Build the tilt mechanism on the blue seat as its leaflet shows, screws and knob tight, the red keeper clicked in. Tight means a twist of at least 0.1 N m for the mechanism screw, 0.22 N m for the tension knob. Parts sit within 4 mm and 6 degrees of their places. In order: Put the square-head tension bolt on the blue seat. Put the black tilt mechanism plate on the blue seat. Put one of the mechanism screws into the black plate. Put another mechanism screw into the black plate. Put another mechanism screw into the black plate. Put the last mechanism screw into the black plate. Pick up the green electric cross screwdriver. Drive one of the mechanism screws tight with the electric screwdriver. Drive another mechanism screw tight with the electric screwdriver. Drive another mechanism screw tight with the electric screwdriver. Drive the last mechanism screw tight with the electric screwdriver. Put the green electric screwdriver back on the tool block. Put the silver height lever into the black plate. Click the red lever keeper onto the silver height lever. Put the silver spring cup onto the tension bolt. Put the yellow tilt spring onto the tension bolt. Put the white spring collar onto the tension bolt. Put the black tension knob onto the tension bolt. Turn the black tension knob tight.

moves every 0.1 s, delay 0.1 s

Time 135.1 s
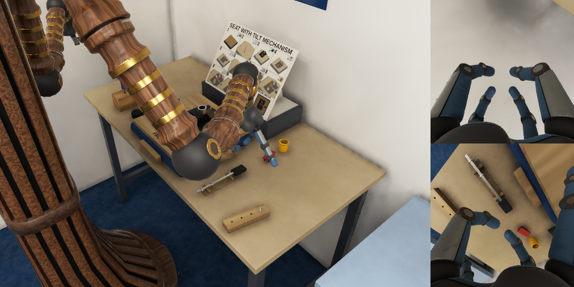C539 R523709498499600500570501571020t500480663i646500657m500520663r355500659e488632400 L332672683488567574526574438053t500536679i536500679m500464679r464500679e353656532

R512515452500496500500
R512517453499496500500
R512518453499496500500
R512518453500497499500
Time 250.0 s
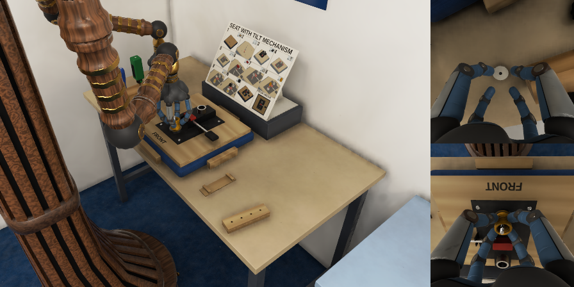C539 R458716557502600495512504599036t500474678i528501679m500530679r473500679e436654457 L436730652500600500454500411057t500538679i538500679m500462679r462500679e346623613

R499494498
R499492498
R500491498
hold
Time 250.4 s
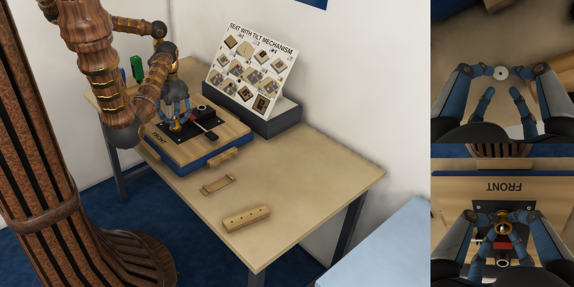C539 R458713556502600495512504599036t500474679i529501679m500529679r473500679e436654457 L436730652500600500454500411057t500538679i538500679m500462679r462500679e346623613

R500497499
Rt500503498i493500497m501493497r507501497
hold
R500500499501500499500
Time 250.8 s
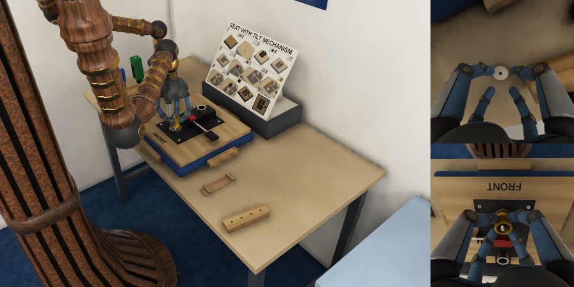C539 R458712556502600495512504599036t500474678i529501679m500529679r474500679e436654457 L436730652500600500454500411057t500538679i538500679m500462679r462500679e346623613

R500501497504500499500
R500503496506500500500
R500504496506500500500
R500504497504500500500
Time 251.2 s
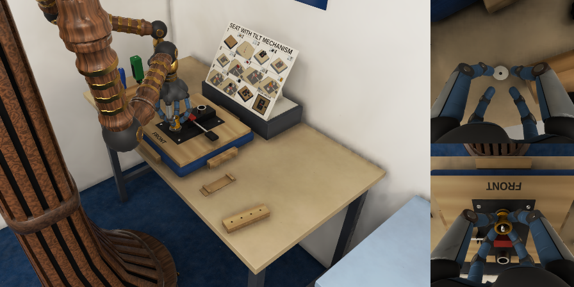C539 R458714556502600501512499599036t500474678i529501679m501529679r474500679e434655452 L436730652500600500454500411057t500538679i538500679m500462679r462500679e346623613

R499506498502500500500
R500506499
R500504498
hold
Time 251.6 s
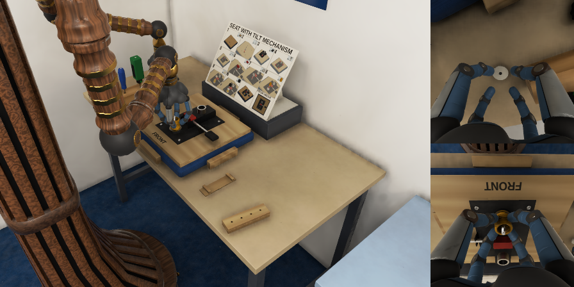C539 R458716556502600504512496599036t500474678i529501679m501530679r474501679e434655451 L436730652500600500454500411057t500538679i538500679m500462679r462500679e346623613

hold
R500498497
R500495497
R500492498
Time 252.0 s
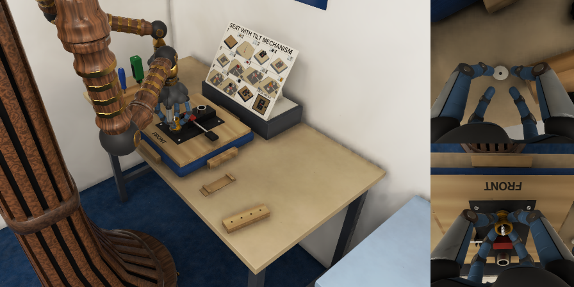C539 R458715556502600504512496599036t500474678i529501679m501529679r474501679e434655451 L436730652500600500454500411057t500538679i538500679m500462679r462500679e346623613

R499491499
R499494500
R500497499
hold
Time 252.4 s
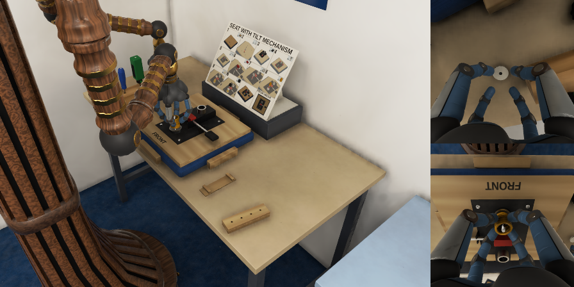C539 R458713556502600504512496599036t500474678i529501679m501529679r474500679e434655451 L436730652500600500454500411057t500538679i538500679m500462679r462500679e346623613

hold
R500502498503500501500
R501504497505500502500
R501504497504500502500t500502499i493501496m501493497r506500497
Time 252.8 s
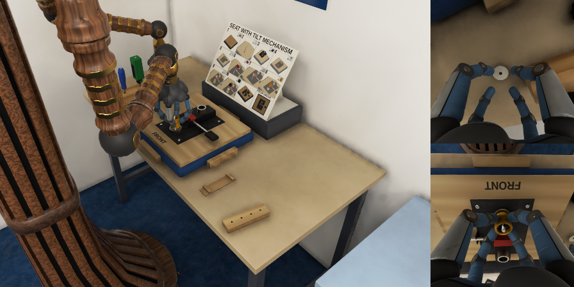C539 R458714556501600507512493599036t500474678i529501679m501529679r474500679e433655449 L436730652500600500454500411057t500538679i538500679m500462679r462500679e346623613

R500504498503500502500
R500506499
R500506499
R500504498t500502500r504500499
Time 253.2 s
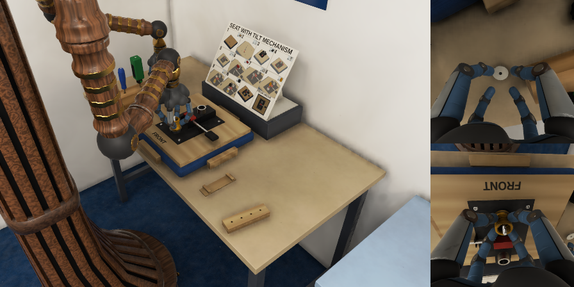C539 R458716556499599510512490599036t500474678i530501679m501529679r475501678e433655448 L436730652500600500454500411057t500538679i538500679m500462679r462500679e346623613

hold
hold
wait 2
R499499497
R499495497
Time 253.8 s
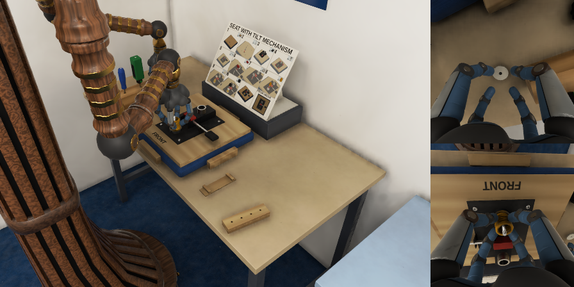C539 R458716556499599510512490599036t500474679i529501679m501530679r474501679e433655447 L436730652500600500454500411057t500538679i538500679m500462679r462500679e346623613

R500492498
R500491499
hold
Ri492500497
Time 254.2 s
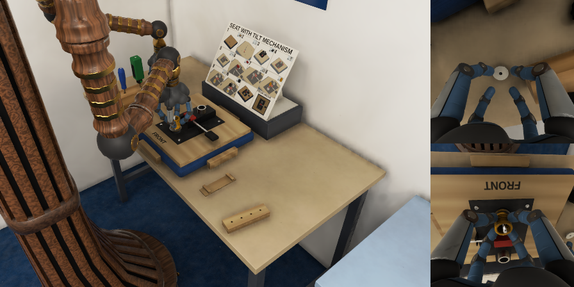C539 R458713555499599510512490599036t500473679i529501678m501529679r474500679e433655448 L436730652500600500454500411057t500538679i538500679m500462679r462500679e346623613

hold
hold
R500501499502500500500
R500503499503500500500
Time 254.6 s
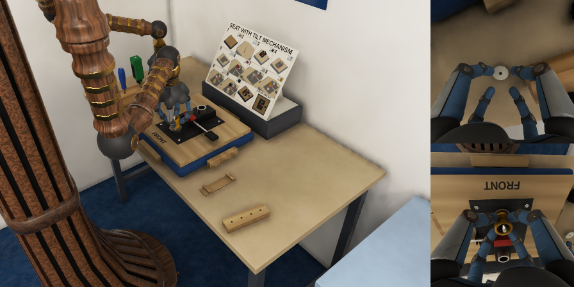C539 R458714556499599511512489599036t500473679i529500679m501529678r474500679e433656447 L436730652500600500454500411057t500538679i538500679m500462679r462500679e346623613

R499504498503500500500
R499505498
R500506498501500500500
R500506499
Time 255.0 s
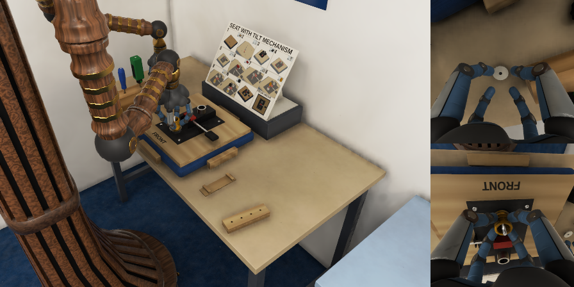C539 R458716556499599514512487598036t500473679i529500679m501529678r474500679e432656445 L436730652500600500454500411057t500538679i538500679m500462679r462500679e346623613

hold
R500500498
hold
Rt500504498m500494498
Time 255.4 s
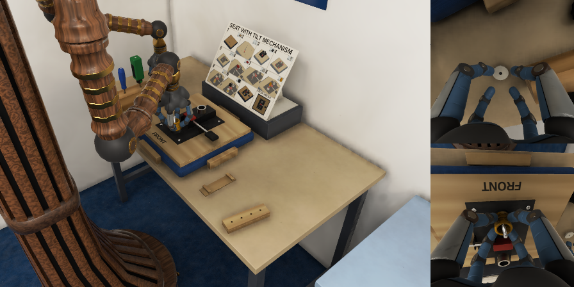C539 R458717556499599514512487598036t500473679i529500679m501529678r474500679e432656445 L436730652500600500454500411057t500538679i538500679m500462679r462500679e346623613

L500501498
L502510497500500499500
Ri493499497 L504518497
L503519497
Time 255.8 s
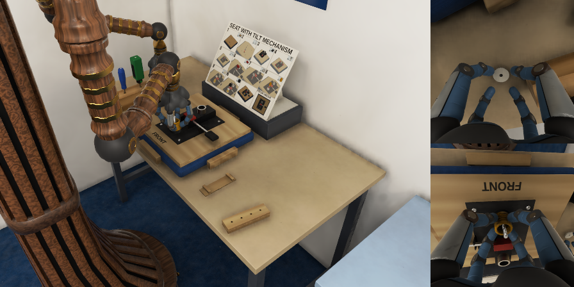C539 R458717556499599514512486598036t500473679i529501679m500529679r474500679e432656445 L437735652500600500454500411057t500538679i538500679m500462679r462500679e349624612

R500499499 L502515498
L500508499
hold
hold
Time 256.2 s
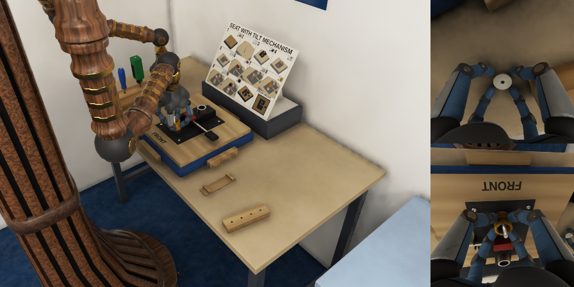C539 R458717556499599514512486598036t500473679i529500679m500529679r474500679e432656445 L437739652500600500454500411057t500538679i538500679m500462679r462500679e351626611

Lt500494500i494500500m500506500r505500500
hold
Lt500494500i494500500m500506500r506500500
Lt500494500i494500500m500506500r506500500
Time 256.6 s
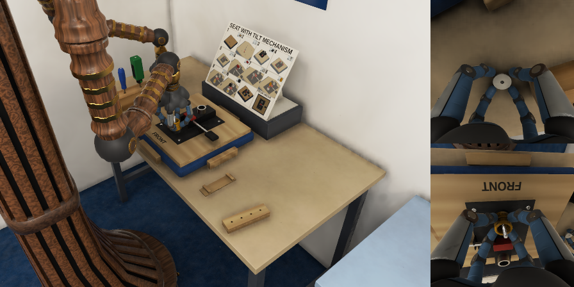C539 R458717556499599514512486598036t500473679i529500679m500529679r474500679e432656445 L437739652500600500454500411046t500532679i533500679m500467679r467500679e351626611

Lt500494500i494500500m500506500r506500500
Lt500494500i494500500m500506500r506500500
Lt500498499i494500499m500502499r503500499
Lt500496498i495500498m500506498r505500498
Lt500494496i491500495m500510495r509500495
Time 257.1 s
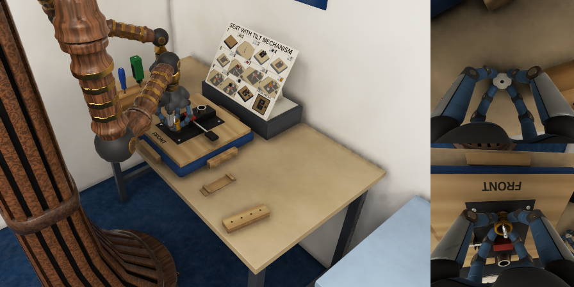C539 R458717556499599514512486598036t500473679i529500679m500529679r474500679e432656445 L437739652501600500454500411038t500528679i528500680m500471680r471500680e351626611

hold
Li492500496
Lt500494498r508500497
hold
hold
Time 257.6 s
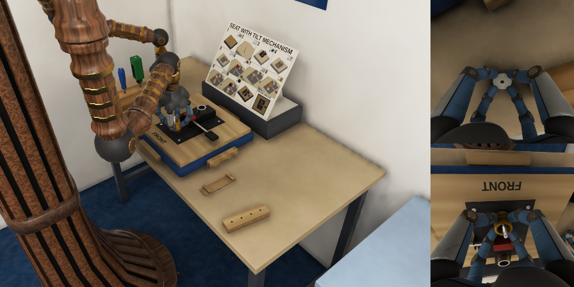C539 R458717556499599514512486598036t500473679i529500679m500529679r474500679e432656445 L437739652500600500454500411036t500527679i527500679m500472679r472500679e351626611

hold
Rt500503498i495500498m501495498r503500498
Rt500501499i498500499m500498499r501500499
Rt500499500i501500500m500501500r499500500
Rt500499500i501500500m500502500r499500500
Rt500498500i502500500m500502500r498500500
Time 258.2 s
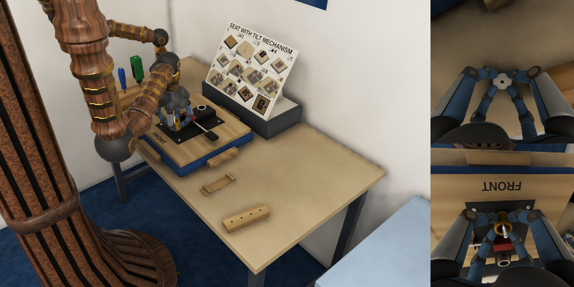C539 R458717556499599514512486598038t500472679i530500679m500530679r472500679e432656445 L437739652500600500454500411036t500527679i527500679m500472679r472500679e351626611

Rt500498500i502500500m500503500r497500500
Rt500494500i506500500m500505500r493500500
Rt500493500i506500500m500506500r492500500
Ri504500500m500504500
hold
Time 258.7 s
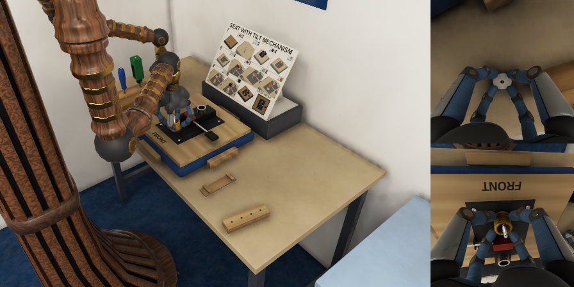C539 R458717556499599514512486598051t500465679i536500679m500535679r465500679e432656445 L437739652500600500454500411036t500527679i527500679m500472679r472500679e351626611

L500497498
L500489496500502500500
L501479491500506500500e492493506
L504477476500512500500e489493506
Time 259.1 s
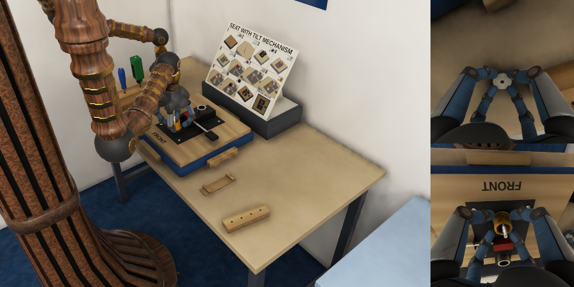C539 R458717556499599514512486598053t500463679i536500679m500536679r463500679e432656445 L438736651500600500452500412036t500527679i527500679m500472679r471500679e348625612

R499498498 L507479462500518500500e490495504
R500489498 L509480453500522500500e493495503
R501479498 L509479452500525500500m499508496r508501496e496493506
R504473493501502500500 L510480452500526500500e500492508
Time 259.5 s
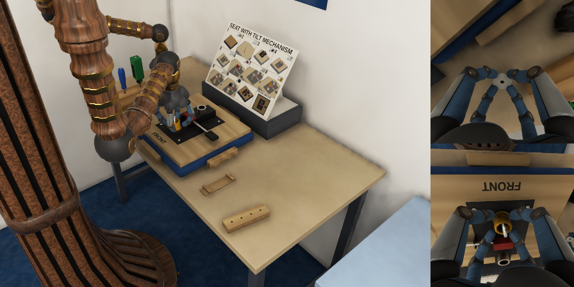C539 R458714555499599514512486598053t500463679i536500679m500536679r463500679e432655445 L441727634501600501429501429036t500527679i527500679m500472679r471500679e343622613

R508473485502505500500 L509481452499527501500
R516482471503507499500 L510480451499527501500
R524494459504509499500 L510480451499527500500
R526500453504510498500 L510480451499526500500
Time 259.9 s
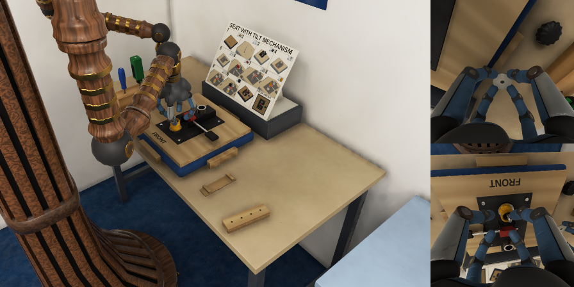C539 R464705547501598518520483596053t500463679i536500679m500536679r463500679e428656435 L445719614501600500407501463036t500527679i527500679m500472679r471500679e345618617

R527501451504510497500e486497461 L509480452500525500500e518489512
R527501452504510497500 L509480452500524500500
R527501453504511497500 L509480453499522501500
R526501454503512496500 L509481452499515501500
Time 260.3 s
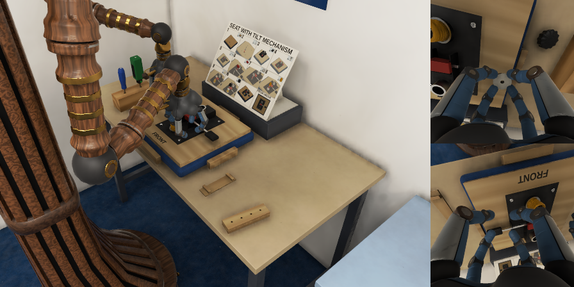C539 R476705527507597523534475591053t500463679i536500679m500536679r463500679e421653418 L450710593501600501400501501036t500527679i527500679m500472679r471500679e353614621

R526501453503512496500 L509481452499508500500
R526501453503512495500 L509480452
R526500453503512494500 L509480452
R526501453503512494500 L510481453m500508497r508499497
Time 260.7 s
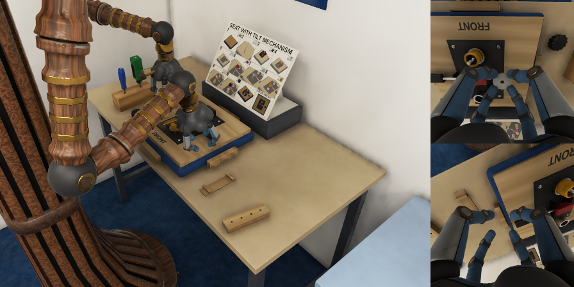C539 R489706507518595526548469582053t500463679i536500679m500536679r463500679e411649405 L454701572501600499401501512036t500527679i527500679m500472679r471500679e363618619

R526501454502513494500 L509484457e527508489
R526501454501513494500 L506495469
R526501454501513493500 L503506484
R525501455501513493500 L500507494
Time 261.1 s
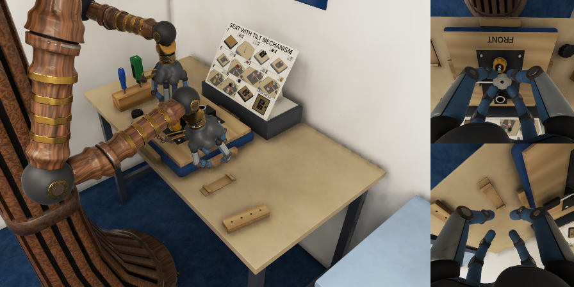C539 R501706486530592524560462570053t500463679i536500679m500536679r463500679e402644398 L458697557501600500401501511036t500527679i527500679m500471679r471499679e371621614

R525500455500513493500e486492492
R525500455499513493500e488494495 L499500500
R525501455499514493500e488496500
R525501455499514493500
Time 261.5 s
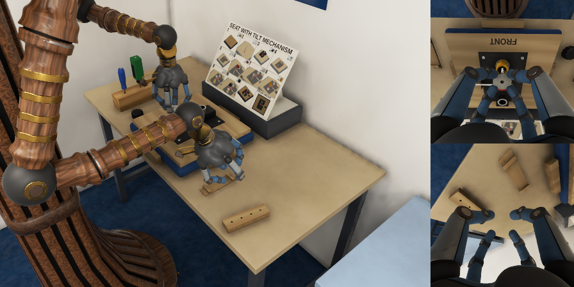C539 R514706467543588517569455557053t500463679i536500679m500536679r463500679e396641395 L458699556501600499401501511036t500527679i527500679m500471679r471499679e371622614

R526501455499513493500
R526501455498513493500
R526500456498513494500
R526500455499513494500
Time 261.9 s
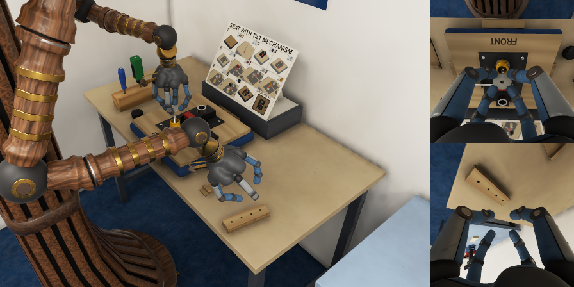C539 R526707446554584506574449544053t500463679i536500679m500536679r463500679e394641398 L458699556501600499401501511036t500527679i527500679m500471679r471499679e371622614

R526501455499513494500
R526501455498513494500
R526500456498512494500e509507512
R526501455499512494500e512508511
